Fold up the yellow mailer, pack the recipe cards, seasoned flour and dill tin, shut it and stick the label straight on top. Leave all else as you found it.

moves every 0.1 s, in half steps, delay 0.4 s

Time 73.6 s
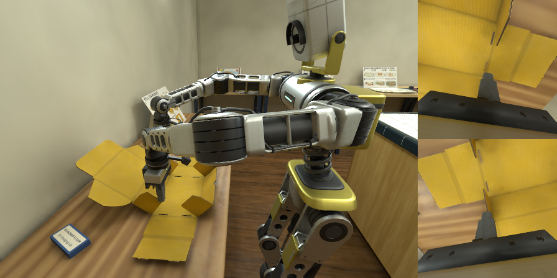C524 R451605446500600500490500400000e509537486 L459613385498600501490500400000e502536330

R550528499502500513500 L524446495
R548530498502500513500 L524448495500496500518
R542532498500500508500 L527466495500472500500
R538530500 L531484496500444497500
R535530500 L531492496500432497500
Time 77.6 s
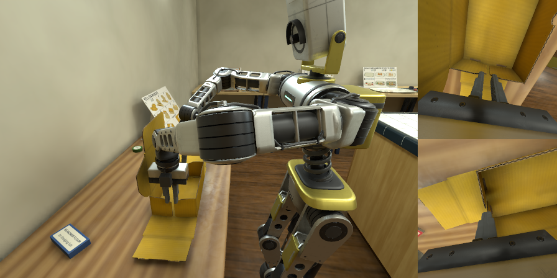C524 R470612444486599501491500400000e514532500 L468612382500600501600500491016e504532325

R517514594484506494500
R514520594484506494500
R510524596485506492500
R507528593485506492500 L500520497499500499508
R504538588485506492500 L499520499
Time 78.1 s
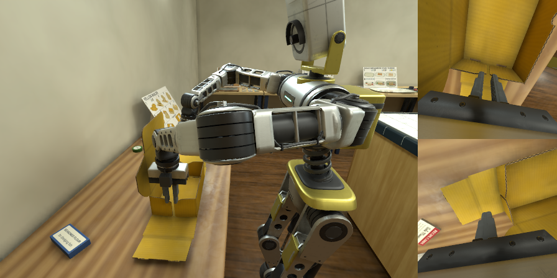C524 R473604460490599492486490401000e525530516 L468612382499600501600501491017e504532325

R503552576487506493500e528524520 L499518499
R502576545486506495500e509530505
R499588513487506493500
R497568497493504496500
R495536493
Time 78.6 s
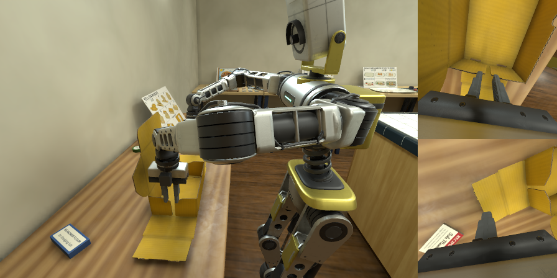C524 R477613488495597477479476405000e541538531 L468612382499600501600501491023e504532325

R495514487
R496506480499500499500
R498502476492500500500
R496498478486500501500
R495488485480500501500
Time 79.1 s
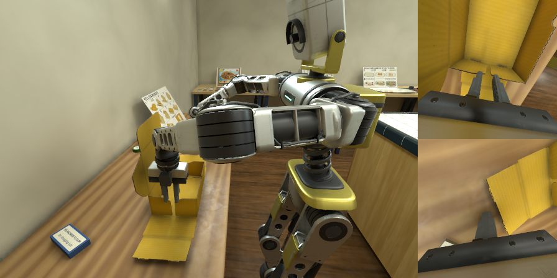C524 R477628491497595469475469408000e539544529 L468612382499600501600501491023e504531325

R494478486477500501500
R495476479480500501500
R495476473485500502500
R494474459490498502500
R493474448497494503500
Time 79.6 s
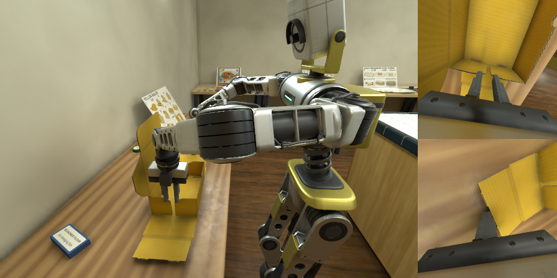C524 R477627486497592460475461411000e540546529 L468612382499600501600501491023e504531325

R492474444500490506500
R493476448500488506500
R494478451500488506500
R494478451503488506500e481484488
R494470454512490505500e471470481
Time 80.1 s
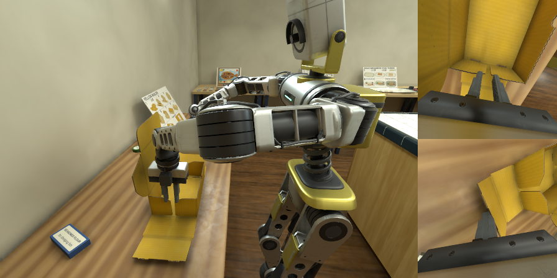C524 R476620478496587450478451416000e541545530 L468612383499600501600501491023e504531325

R495460455521490503500
R495462455525494499500
R495470455527498497515
R495480458525500496500
R494486459521500498515
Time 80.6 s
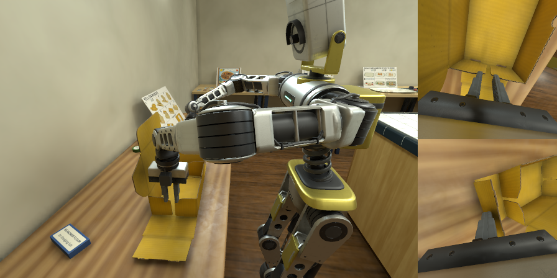C524 R475612466495588453490453412000e535541527 L468612383499600501600501491023e504532325

R494494462518500498500
R494496462518500498513
R494494468521500498500
R496492472524500498518
R494500471524500498500
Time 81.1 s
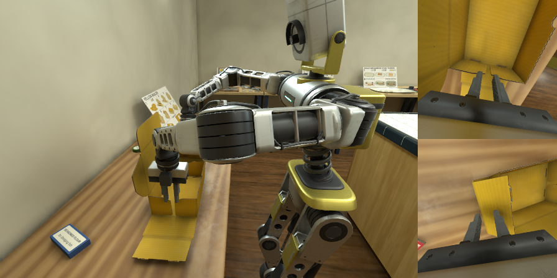C524 R474604454497597474492474404029e525532517 L468612383499600501600501491023e504532325

R493510466523500499510
R490522466515500511500
R486532468507500522500
R488536478503500527500
R489538485501500525496e495498487 L498524496
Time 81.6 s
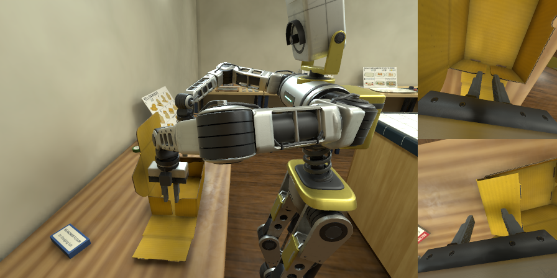C524 R473602446499600494491494401060e516527503 L468612383499600501600501491023e504532325

R491538492501500525500e497500492
R491538495503500527492
R493542499501500525500
R493546505501498523493
R495546512502498515500
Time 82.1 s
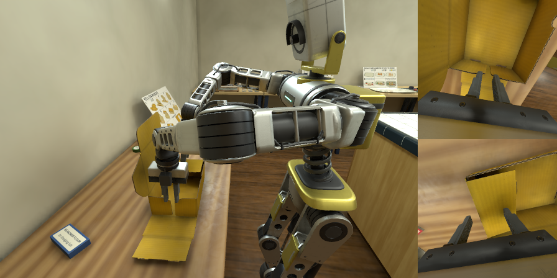C524 R471610439481598502491500400066e513527496 L468612383499600501600501491023e504532325

R495542514502500510485
R495528517
R495514517501500501485
R497508519
R496504516
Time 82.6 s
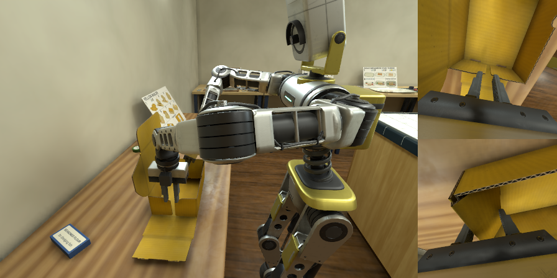C524 R470621439459591503492500400038e512532495 L468612383499600501600501491023e504532325

R496504516501502499500
R496504513501502499492
hold
R497504506503500500493
R497506506
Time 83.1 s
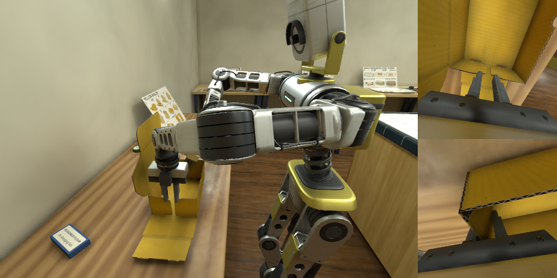C524 R470624442457590502492499400022e513533497 L467612383499600501600501491023e504532325

R497510503
R497520503
R497530503
R499536501
R499540501
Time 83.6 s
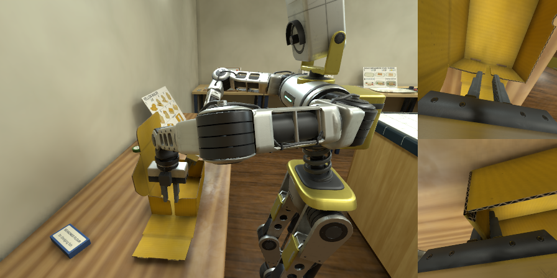C524 R470624443457590503492499400010e513534497 L467612383499600501600501491024e504532325

R499538501
hold
R497532500
R496532502500500500497
hold
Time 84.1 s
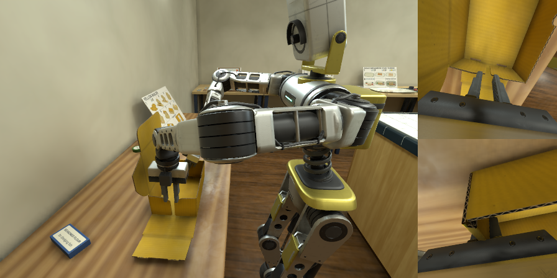C524 R470626443457590504492500400010e512535497 L467612383499600501600502491023e504532326

hold
hold
R494520503 L500510494
R493512505 L501494490500504497477e503484497
R493510505 L507472474504522501500e520476467
L512452451509542505500
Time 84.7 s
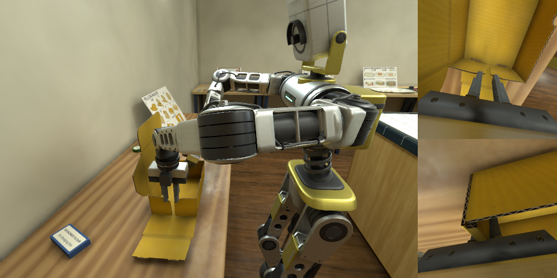C524 R470626443458591504491500400009e512535497 L467612383499600501600501491023e504532326

L505466423512552508500
L493494407513554507500
L487514401512554505500
L486520403513554507500
L486524403513554507500
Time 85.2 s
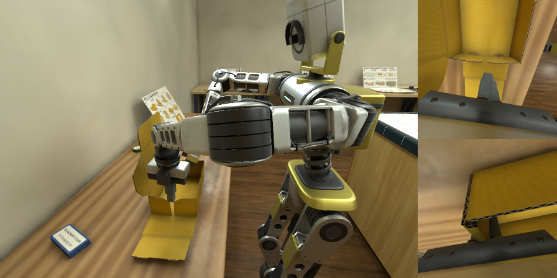C524 R470626443459591503492500400009e513535497 L469605375497600505595504470000e509528318

L487530404512554508500
L485538413512554508500
L487552426512554508500
L488572457512554508500
L494586486512552508500e477536519
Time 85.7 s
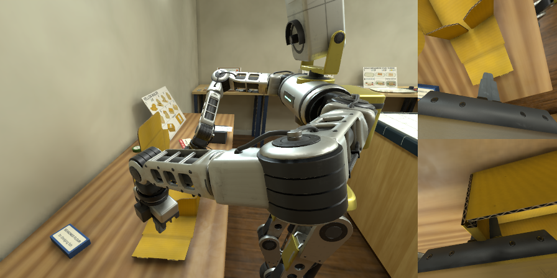C524 R470626443459591503492500400009e513535497 L466609348497598519569516430000e524534300

L496566504507534504500
L497536506
L499514513
L501506520
L500500524507500501500
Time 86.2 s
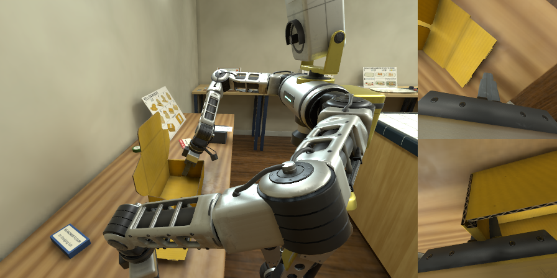C524 R470626443459591503492500400009e513535497 L463627335503595531527529408000e524544300

L501496523516500501500
L501488517520500499500
L499480516521500498500
L499476518520500496500
L501476525515502498500
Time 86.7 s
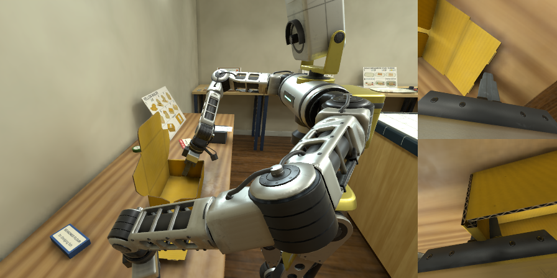C524 R470626443459591503492500400009e513535497 L463628340503594535526533409000e523545301

L502476540509508502500
L504476552505514507500
L504474555502518510500
L504476552501522514500
L501476550501522514500
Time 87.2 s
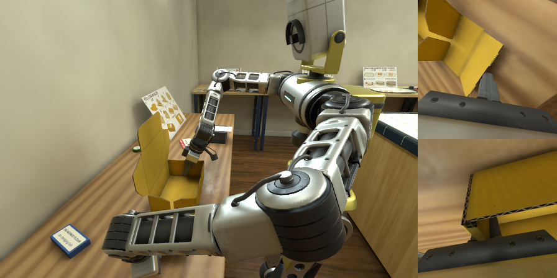C524 R470626443459591503492500400009e513535497 L464622346504587549525547415000e525546299

L502476548499522510500
L502468551491522510500e484476512
L505460548479520511500e475464518
L503462547475512507500
L503470544473504503515
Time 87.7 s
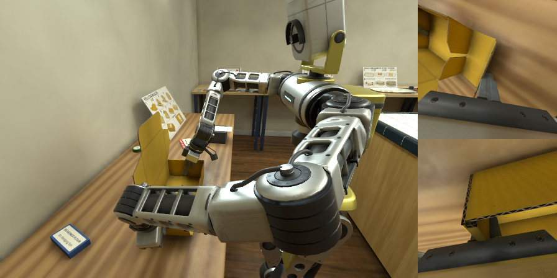C524 R470626444459591503492500400009e513535497 L465615359504587549503549413000e523544301

L503478541476500502500
L503486541479500502514
L503492538480500501500
L502496537482500499513
L501494531480500501500
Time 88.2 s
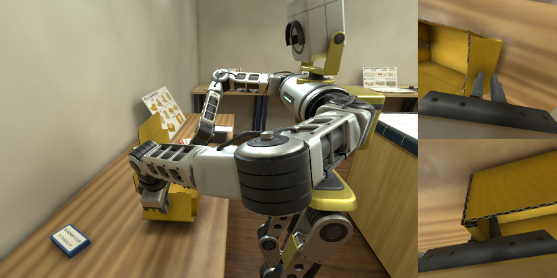C524 R470626444459591503492500400009e513535497 L466605371502596529492529405015e516535307

L501492528477500501518
L501498531477500501500
L501510534478500504510
L497522533486500512500
L493530531497500521500
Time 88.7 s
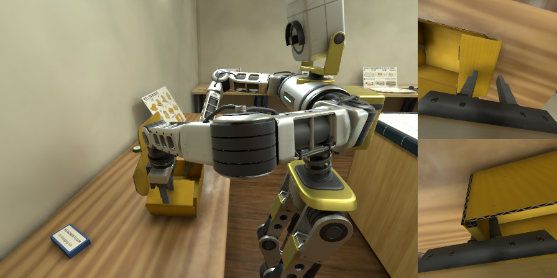C524 R470626444459591503492500400009e513535497 L467603380501599511492511401060e508530318

L493536523503500527500
L494538516503500527496e499500501
L495538509503500527500e499504501
L495536506501500528492
L494542500501500525500
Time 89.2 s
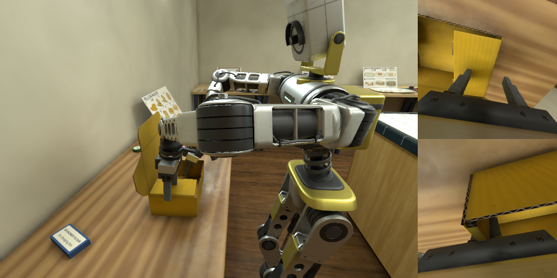C524 R470626444459591503492500400009e513535497 L466608388486599501492500400070e504530326

L493544496501502523493
L494544489501500517500
L494538483500500511485
L494524483
L496514480499500501485
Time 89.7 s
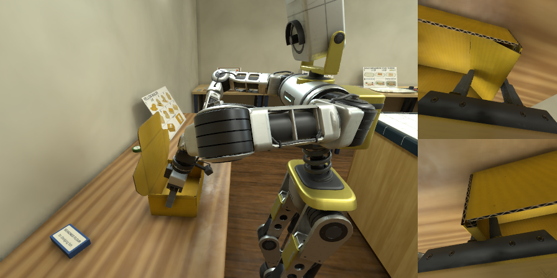C524 R470626444459591503492500400009e513535497 L466617389464593503491500400051e504532326

L496510480
L495504482499498499492
L495504485
L495504487497498500494
L495506490
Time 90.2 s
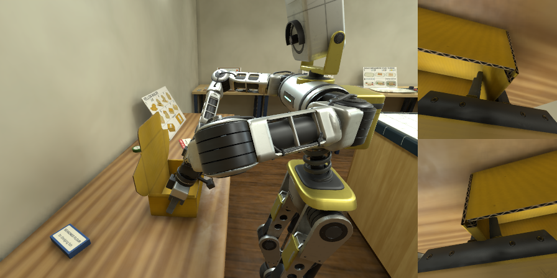C524 R470626443459591503492500400009e513535497 L465624386457590505491501400022e505537324

L497510492
L497520492
L497530492
L498534493
L498540493
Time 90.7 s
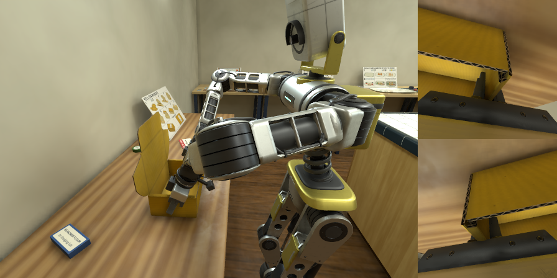C524 R470626443459591503492500400009e512535497 L465624385457590505491501400010e505537323

L497538494
hold
hold
L495534493499500501497
hold
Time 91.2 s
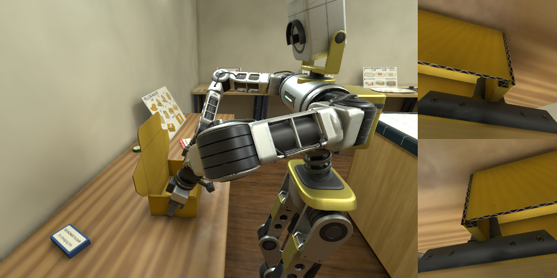C524 R470626443459591503492500400009e512535497 L465626385458591504492501400010e505538324

hold
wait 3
R496508504500502503519 L494522495499500501519
R496502504 L494506495
R499474504 L494476495
R499442504501500499500 L494444495499500501500
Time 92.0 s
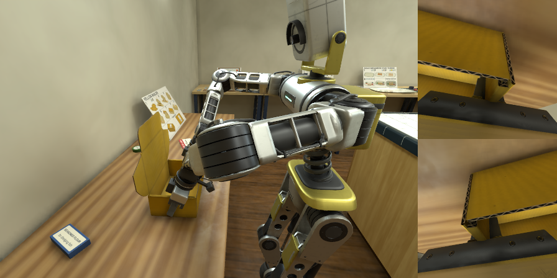C524 R470626443459591503492500400009e512535497 L465626385459591504492500400009e505538324

R501424499499500486500 L501422499500500489500
R508426500499500472500 L510424498499500472500
R514430502496500463500 L514430499497500462500
R523434502495500461500 L522434496497500459500
R536440503497498462500 L535438491498502460500e506468500
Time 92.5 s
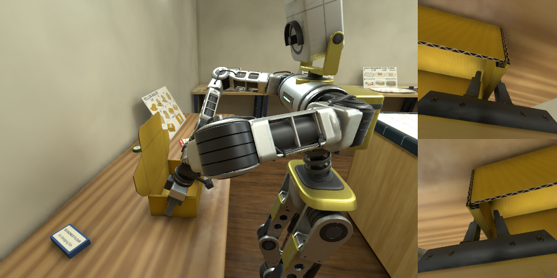C524 R470620444459591504491500400028e513531498 L464621384459591503492500400028e506535322

R543448504497498465500 L541448488498502463500
R530470503498500476500 L528470493499500477500
L511490497
L501500499
hold
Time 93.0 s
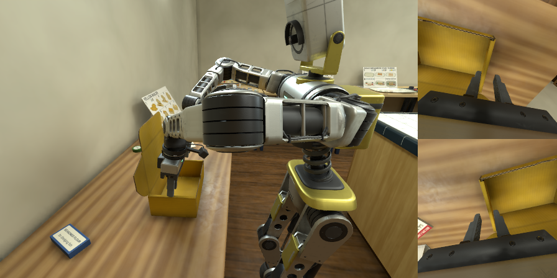C524 R476600444493600500492500400028e517520502 L471600382493600501491500400028e508523321

hold
hold
hold
hold
R499502501 L501502499
hold
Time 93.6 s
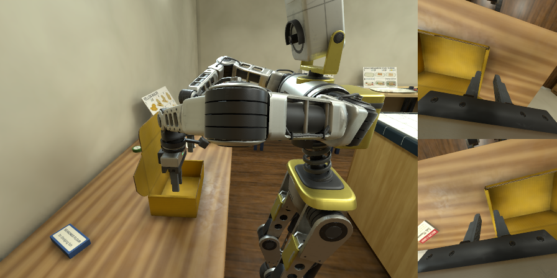C524 R479598445500600500492500400028e517521502 L473598381500600500491500400028e508522321

hold
L500500500
hold
R515500514 L516498488
R540498539e527484538 L544498467
R559496557 L564496450
R568496562 L571496446
R565498562 L570496447
R565498562 L570498447499500499500
R565498562 L571496446e564504442
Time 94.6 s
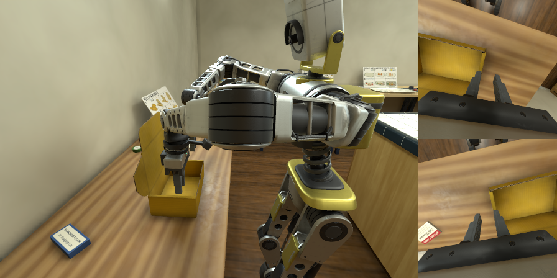C524 R482598449500600500492500400028e520519506 L478598378500600500491500400028e511522317

R565498562 L571496446
R565498562 L553498459
R565496562 L526500480
R550498549e570532539
R522500523
